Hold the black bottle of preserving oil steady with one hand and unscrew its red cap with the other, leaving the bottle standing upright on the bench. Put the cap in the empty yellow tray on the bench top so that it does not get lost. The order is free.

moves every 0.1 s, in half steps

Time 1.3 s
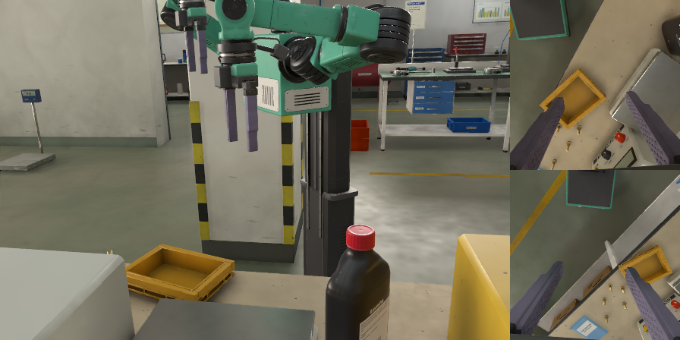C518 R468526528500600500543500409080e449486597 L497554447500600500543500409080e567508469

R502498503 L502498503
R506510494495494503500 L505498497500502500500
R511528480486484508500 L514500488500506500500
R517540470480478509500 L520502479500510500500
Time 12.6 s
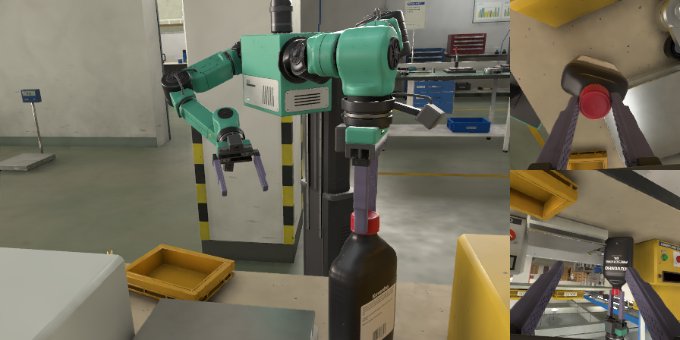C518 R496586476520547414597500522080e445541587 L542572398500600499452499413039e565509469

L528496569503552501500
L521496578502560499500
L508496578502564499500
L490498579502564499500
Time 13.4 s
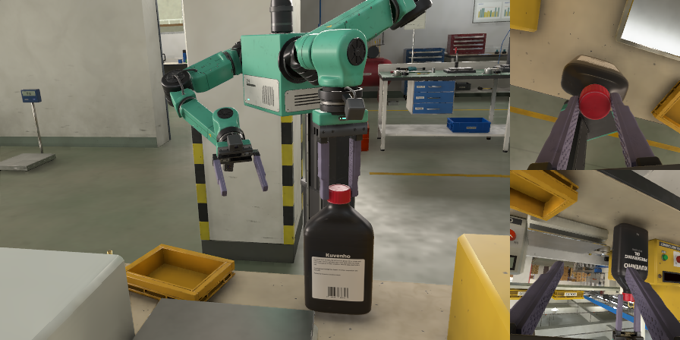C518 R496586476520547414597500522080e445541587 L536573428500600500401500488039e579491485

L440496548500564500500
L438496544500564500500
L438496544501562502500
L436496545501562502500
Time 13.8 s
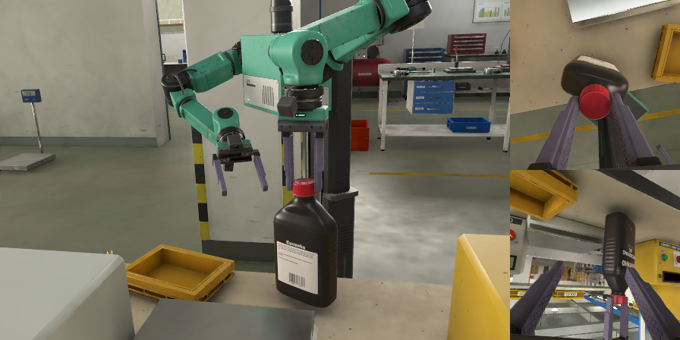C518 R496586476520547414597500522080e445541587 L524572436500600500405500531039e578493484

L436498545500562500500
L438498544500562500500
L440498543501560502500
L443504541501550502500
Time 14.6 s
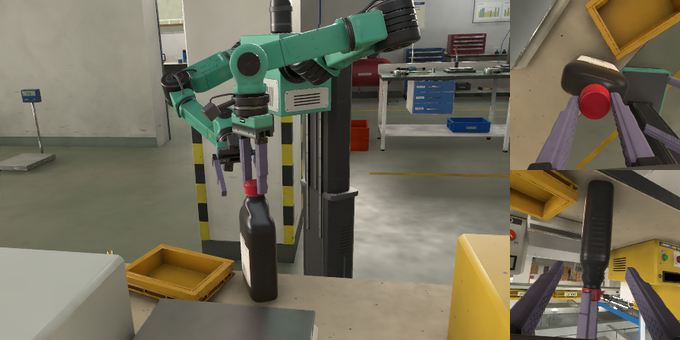C518 R496586476520547414597500522080e445541587 L501577450501600500444501583039e571503474

hold
L502500503
hold
R502502499
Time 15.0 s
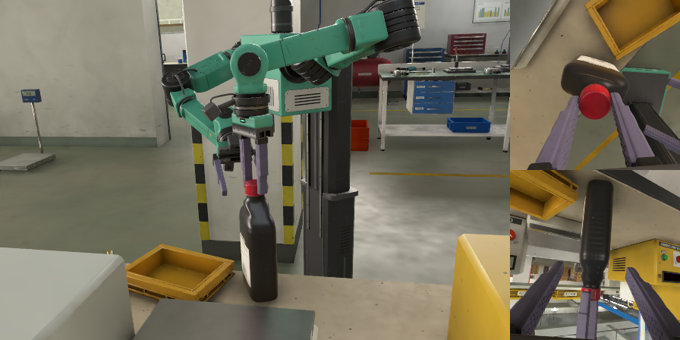C518 R496586476520547414597500522080e445541587 L502577451500600500444501583039e571503473

R506510483498502501500e514506480
R513520465498504501500
R516530447500504500500
R516534436500504500500
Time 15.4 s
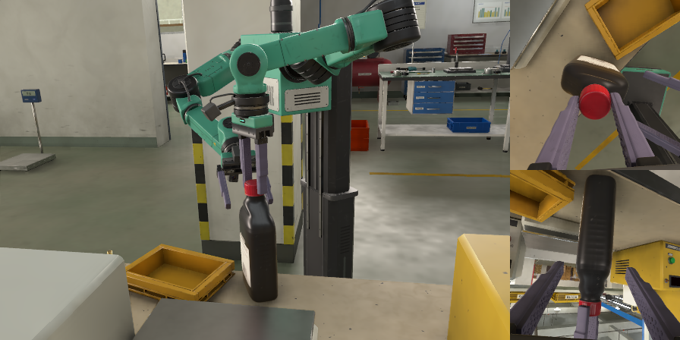C518 R498592466518547413598500520080e450545581 L502577451501600499444501583039e571503473

R514534435
R513530442
R509524456
R506516469
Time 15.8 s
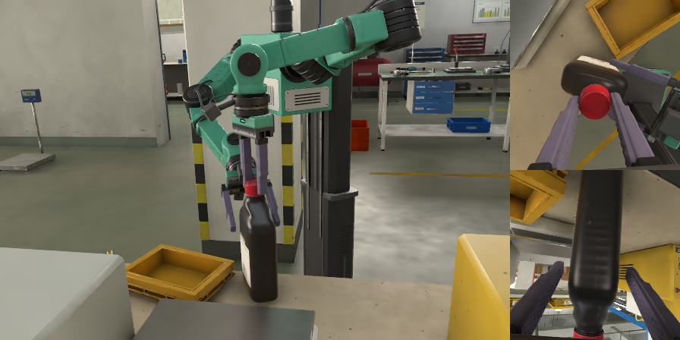C518 R501599454517547413598500519080e462551572 L502577450500600500444500583039e571503473

R502506487
R500500500
R499498503500500500495
hold
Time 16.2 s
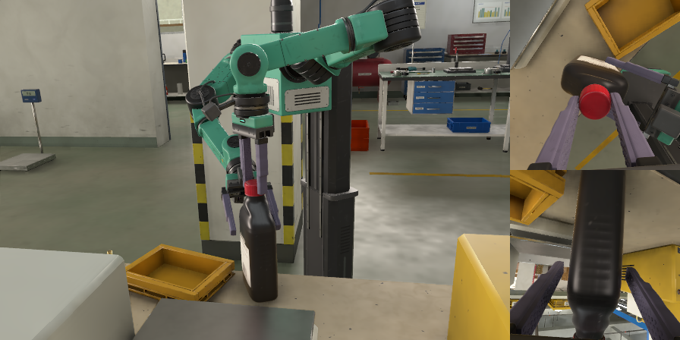C518 R501599453517547413598500520077e465552571 L502577451500600500444501583039e571503473

hold
R501498502500500500495
hold
R500498504500500500495
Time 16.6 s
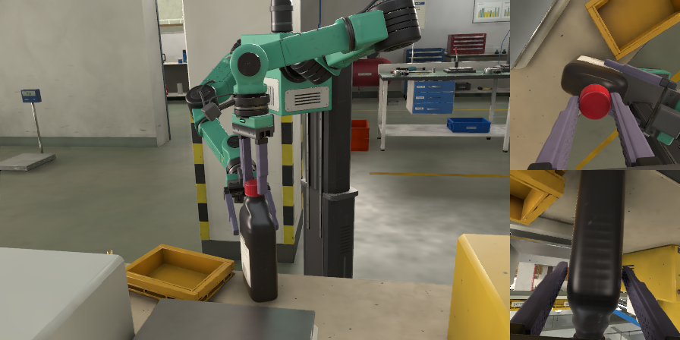C518 R501599452517547413598500520070e465552571 L502577450500600500444501583039e571503473

hold
R499498503500500500495
R501498502
R501498502498500501495
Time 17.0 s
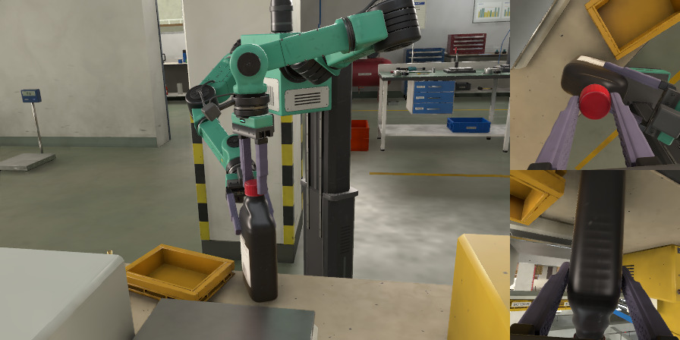C518 R501599453517547413598500520058e465552571 L502577450501600500444501583039e571503473

hold
R502498503500500500495
hold
R502498503500500500495
hold
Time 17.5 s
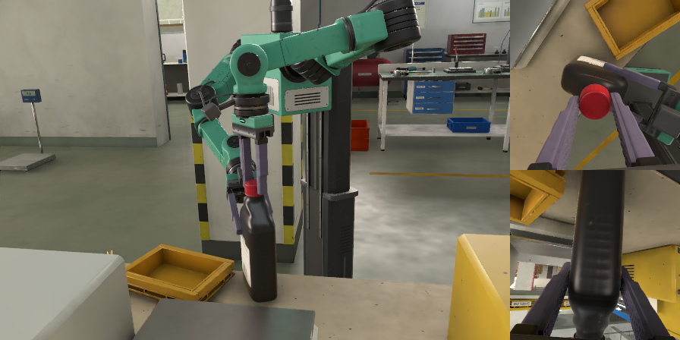C518 R501599453517547413598500520056e465552571 L502577451500600500444501583039e571503473

R502498503500500500505
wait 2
L502500503501478502500
L502500503501452502500
L499500503500422500500
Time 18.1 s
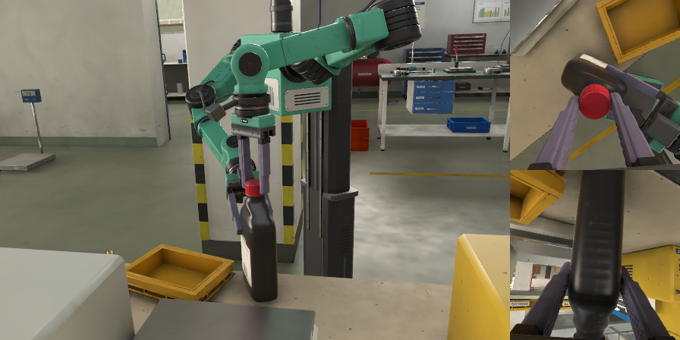C518 R501599453518547414598500521056e465552571 L502577451500600500431500573039e571502474

R499498503 L499498503500400500500
L499498503500390500500
L500498504500390500500
L502498503501392502500
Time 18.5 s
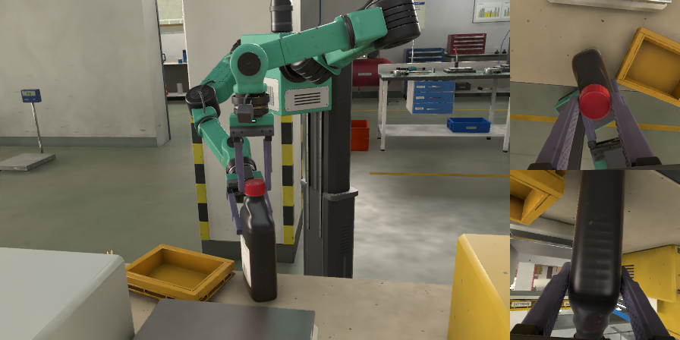C518 R501599453517547413598500520056e465552571 L502577451500600500400500492039e571501474

L502500503501392502500
L500498504500392500500
L499498503500392500500
L499500503500392500500
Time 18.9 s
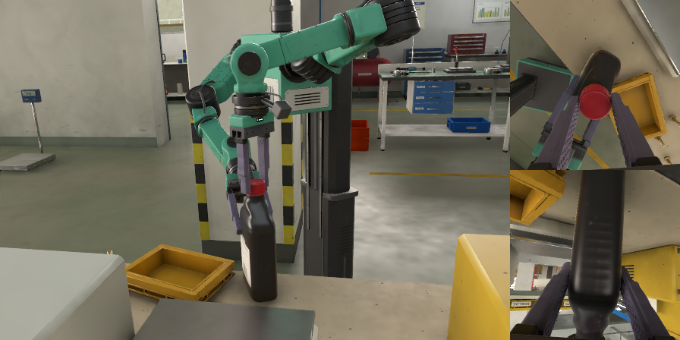C518 R501599453517547414598500520056e465552571 L502577451500600500438500421039e571500474

L501500502501392502500
L502498503501392502500e496486505
L500498504501392502500
L499498503500392500500
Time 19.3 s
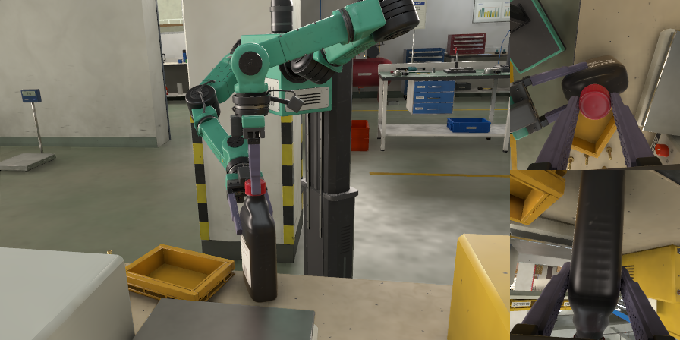C518 R501599453517547413598500520056e465552571 L502576451500600499516499401039e570497475

L499498503500392500500
L501498502501392502500
L502500503501392502500
L500498504501392502500
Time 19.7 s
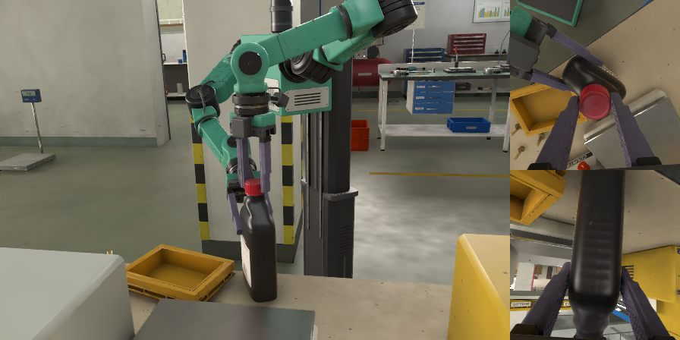C518 R501599453517547414598500520056e465552571 L502576450500600500584500445039e569495475

L500498504500392500500e491482505
L499498503500392500500
L499498503501392502500
L501500502499392503500
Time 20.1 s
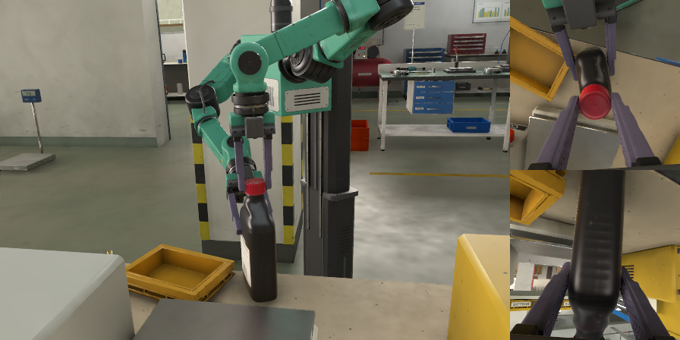C518 R501599453517547414598500520056e465552571 L502576450501600500599499514039e567491477

L502500503499392503500
L500498504500394500500
L499498503500400500500
L501492502498438501500e491482508
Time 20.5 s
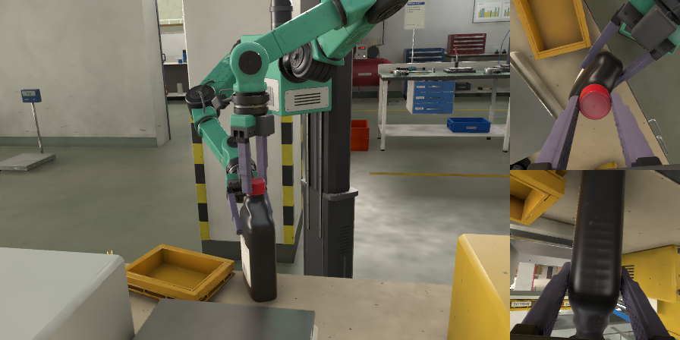C518 R501599453517547414598500520056e465552571 L502576450500600500554500584039e565488478

L502486503
L502488503500498500500
hold
hold
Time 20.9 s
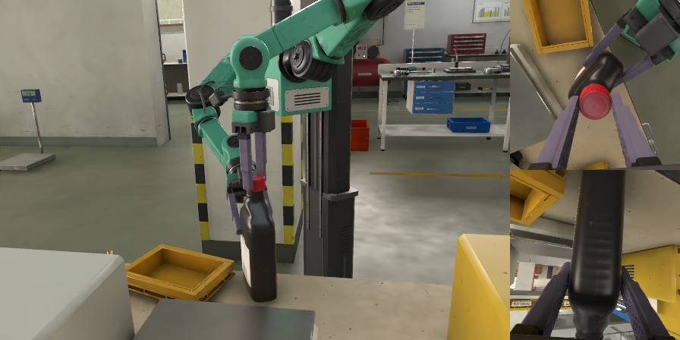C518 R501599453517547413598500519056e465552571 L502574451500600500551500586039e565486479

hold
L500476504500502500500
R502498503500500500524 L494456506500508500500
L463464507500516500500
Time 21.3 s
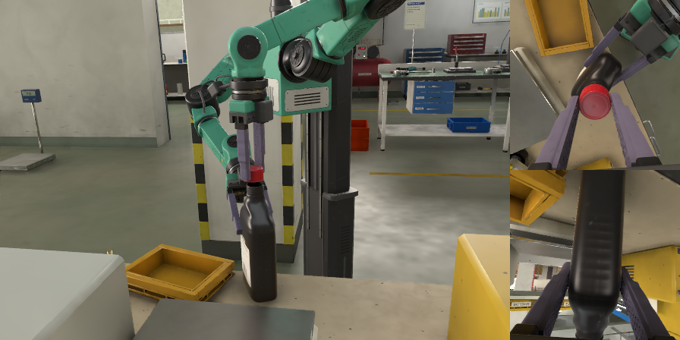C518 R501599453517547414598500520068e465552571 L500569451500600500555500584039e566486480

L430482510500522500500
L409500510500526500500e438530455
L404516509500528500500e422520464
L412538511499530503500e417510476
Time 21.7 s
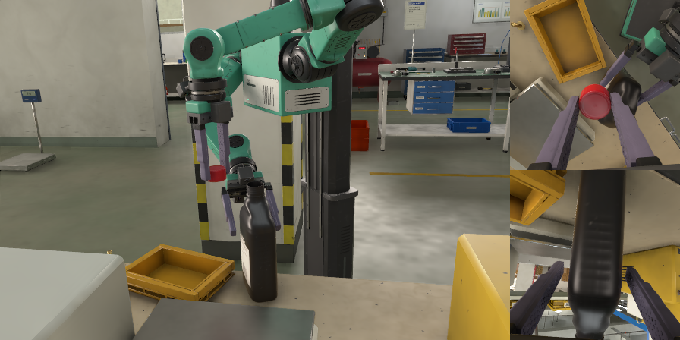C518 R501599453517547414598500519080e465552570 L483569452502600500569499573039e552491471

R501496506 L424556511500530504500
R500488521 L440572511500530504500
R496480537 L452586509499530503500
R491470553e449478531 L458592508498528504500
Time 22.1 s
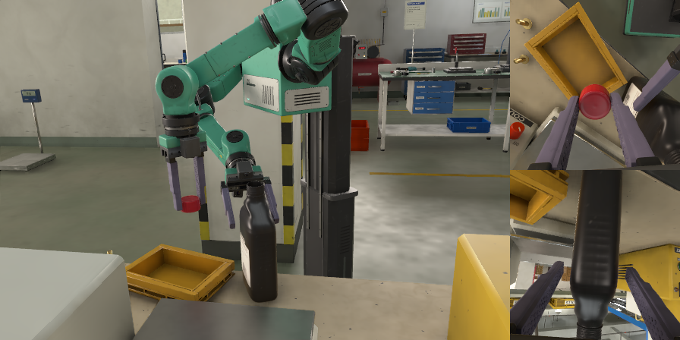C518 R500597456517547414598500519080e461550573 L469585454502600500583498555039e534494468

R488462564e442464535 L463594507499528503500
R492466562511500503500e449432515 L467590507499530503500
R499474551525500504500 L471584505499526503500
R509484541538500506500 L479570503499518503500
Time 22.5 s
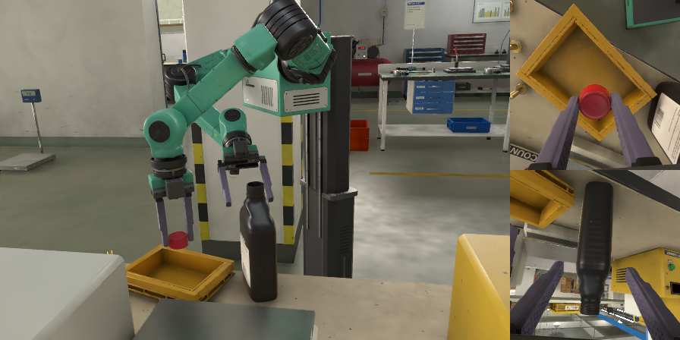C518 R498590469516555418598500519080e450536577 L461605455502600500593498537039e521503468

R514490533542500509500 L485552502499510503500
R510496522527500508500 L492528502
R504498511 L499506503499502503500
L500498504
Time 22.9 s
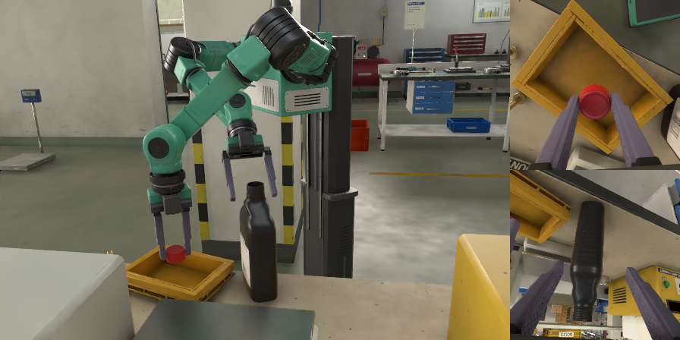C518 R500589473513570430598500519080e453518571 L459613455500600500594500533039e516507468

hold
hold
hold
L504496502
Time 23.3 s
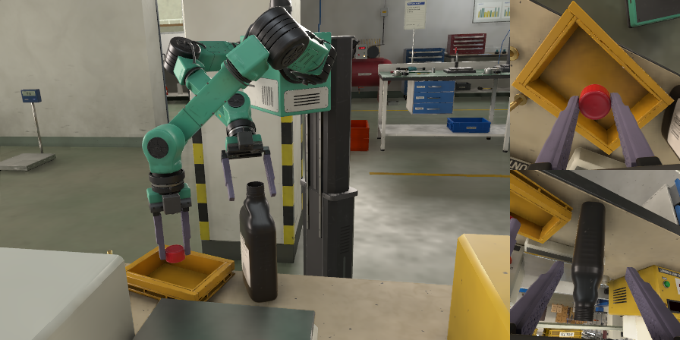C518 R500589473513570430598500519080e453518571 L459613455500600500594500533039e516507468

R504498502
R504498502
hold
hold
hold
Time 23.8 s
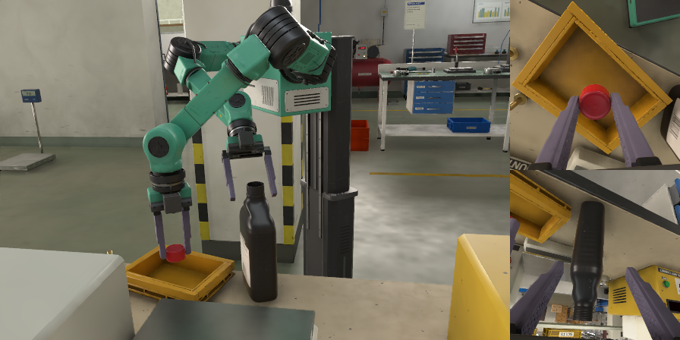C518 R500589473513570430598500519080e453518571 L459613455500600500594500533039e517506468

L512510500498514504500
L520524498494526510500
L522528499494530513500
L521530500495532512500
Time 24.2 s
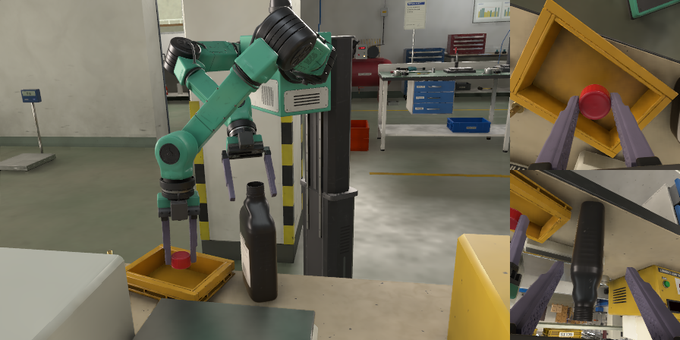C518 R500589473513570430598500519080e453518571 L462617454494600497598506517039e520507467

L515532503495530512500
L510534501496526509500
L504530502498516505500e483510503
L502522503e473500509
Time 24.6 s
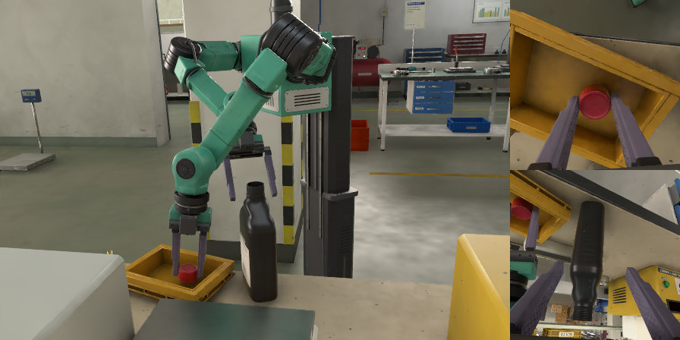C518 R500589473513570430598500519080e453518571 L464625454487599497599513498039e521510466

L502510503
hold
hold
hold
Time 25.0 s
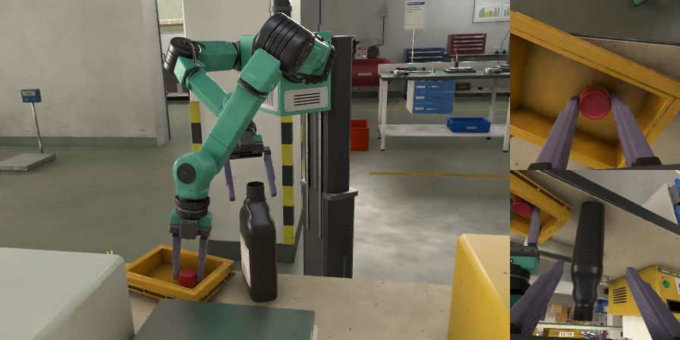C518 R500589473513570430598500519080e453518571 L464627454487599497599513498039e519509467

hold
L500498504
hold
hold
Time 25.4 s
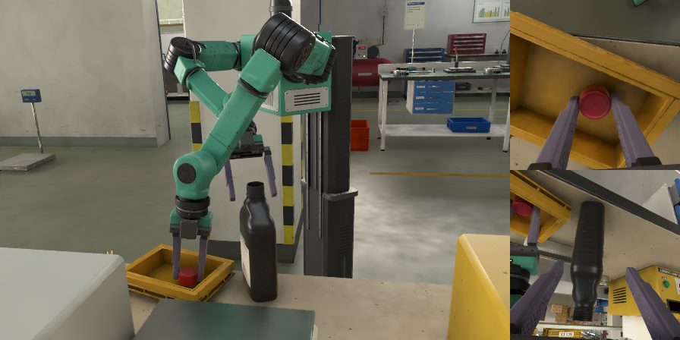C518 R500589473513570430598500519080e453518571 L464627454487599497599513498039e519509467

hold
hold
L502500503
L500502504498500501500e485498506
L499502503e483496507
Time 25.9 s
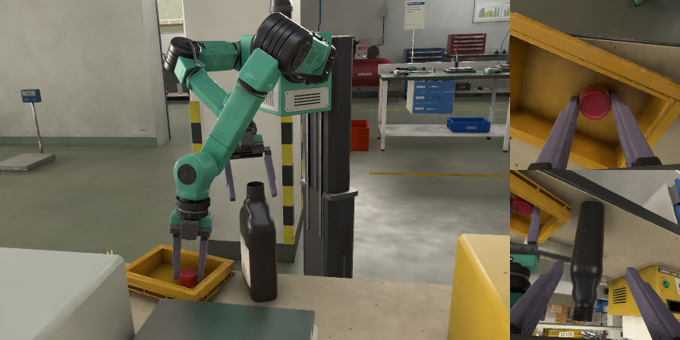C518 R500589473513570430598500519080e453518571 L464627455486599497599513498039e518509467

hold
hold
hold
L504498502500500500517
hold
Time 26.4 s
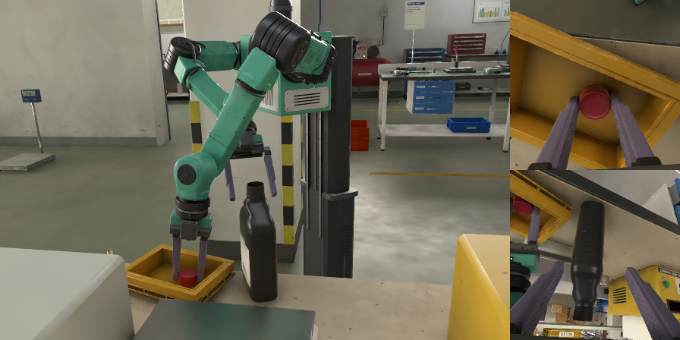C518 R500589473513570430598500519080e453518571 L464627454486599497599514498039e517509468

hold
hold
L500494504
L500474504
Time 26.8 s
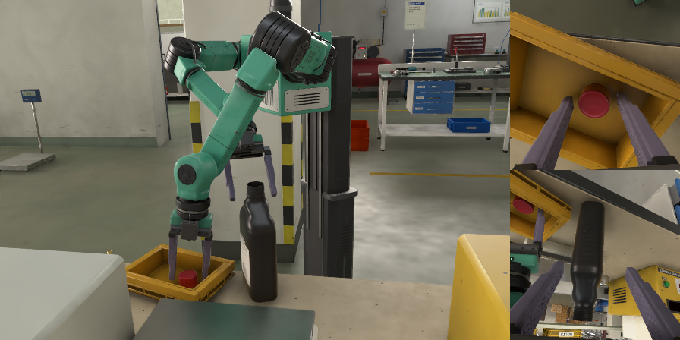C518 R500589473513570430598500519080e453518571 L464627455487599497599513498056e517508468

L502452503
L504428502501500497500
L505412504502500495500
L507404505502500492500
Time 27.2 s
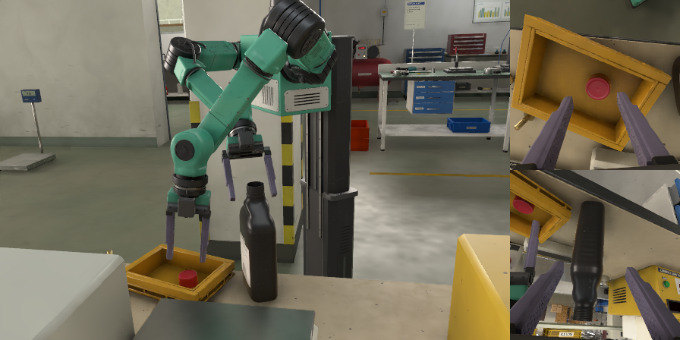C518 R500589473514570430598500519080e453518571 L464613455488599497599512498056e525501467

L509400504501500490500
L509396504501500490500
L509396504503500489500
L513396502503500489500
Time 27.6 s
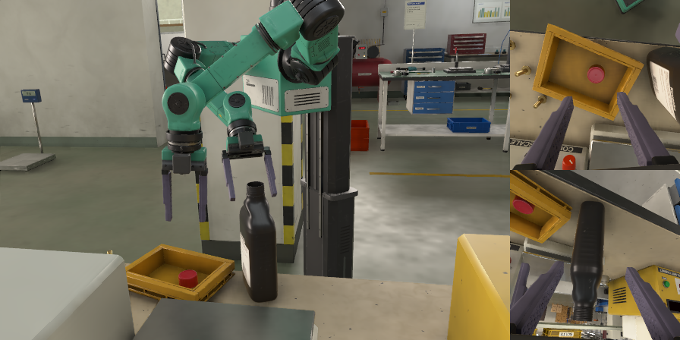C518 R500589473514570430598500519080e453518571 L466593455493600498600507498056e533493469

L521398500503500489500e524470514
L538406499
L558418497502500495500
L579440494
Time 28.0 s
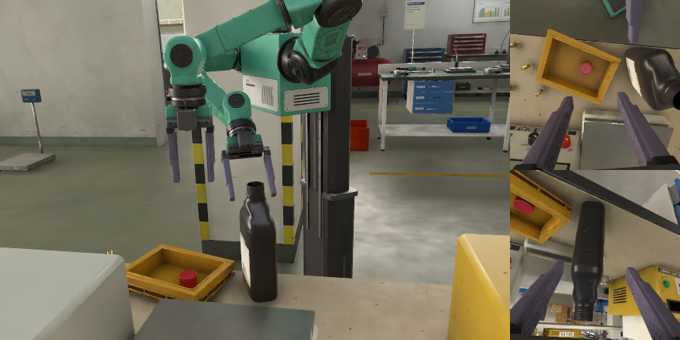C518 R500589473514570430598500519080e453518571 L474570454499600500600501498056e544489471

L595464492e587508511
Re500504500 L599486492e581504521
L593500493e568494531
L576502496
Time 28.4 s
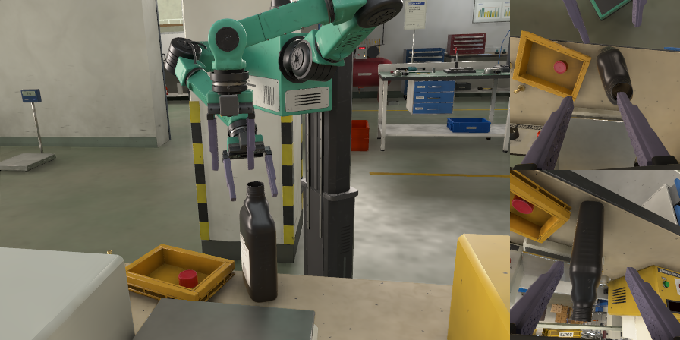C518 R501589473513570430598500519080e453518571 L494566452499600500600501498056e563489476

R498498504500500500500 L558502497
L534502499
hold
hold
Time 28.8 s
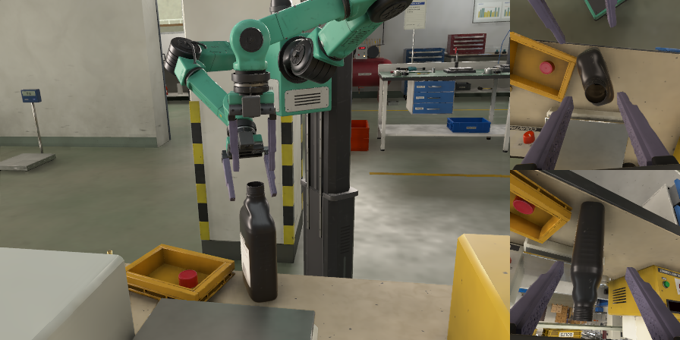C518 R500589473514570430598500519080e453518571 L502567451500600500600500498056e568487480

L503498501
R502498503 L504500502500500500504
L503520505
L503540505
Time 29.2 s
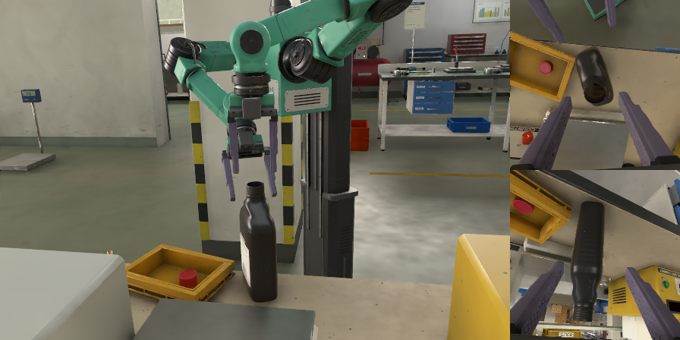C518 R500589473514570430598500519080e453518571 L502569451500600501600500498060e568488480

L502544503
L502538503
L502522503
L500506504
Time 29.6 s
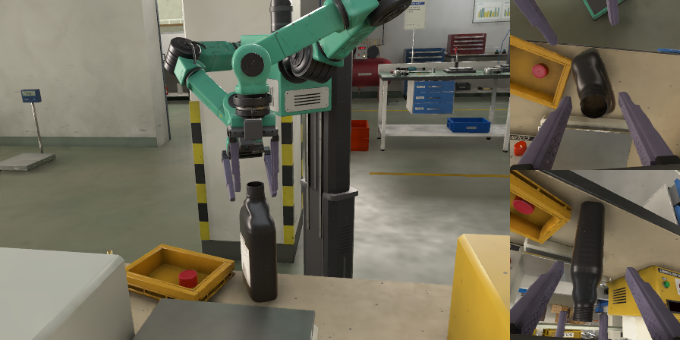C518 R500589473514571430598500519080e453518571 L502577451500600501600500498060e566489478

hold
L502496503498500501460
L501496502498500501460
L501498502500500500460
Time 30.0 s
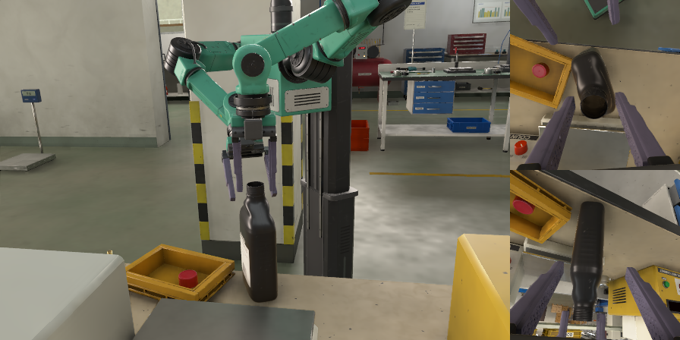C518 R500589473514570430598500519080e453518571 L502577451500600500600500498036e566489478

L501498502500500500464
L502496503
L502482503
L502468503
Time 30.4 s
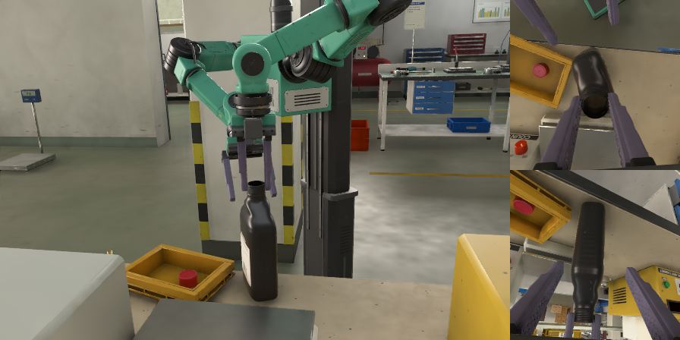C518 R500589473514571430598500519080e453518571 L502576451500600500600500498033e567489478

L502474503
L499486503
hold
hold
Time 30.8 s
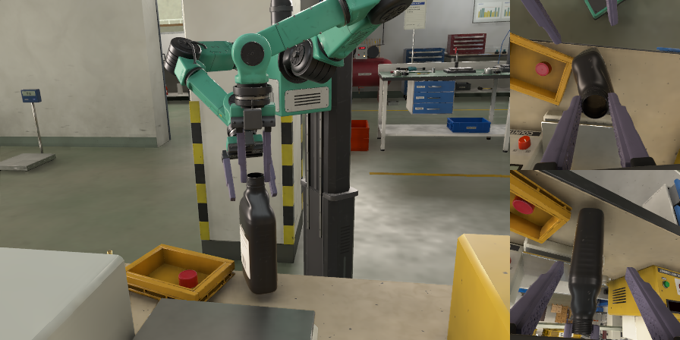C518 R500589473514570430598500519080e453518571 L502573451500600500600500498033e567488479

L502498503
hold
L511496499499496498500
L525496488499488498500
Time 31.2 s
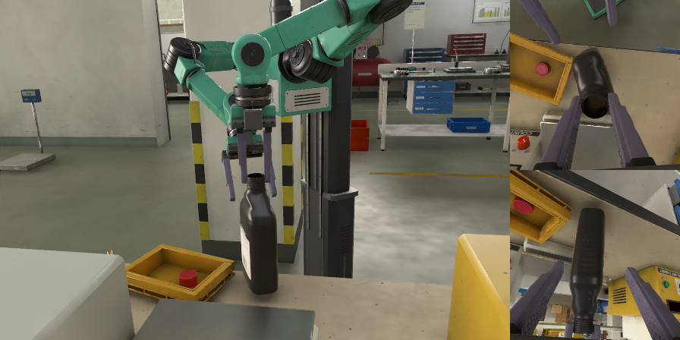C518 R500589473514571430598500519080e453518571 L502573451500600500600500499033e567488479

L541496475500474500500
L553498468500456500500
L562498463498442501500
L565496461499438498500
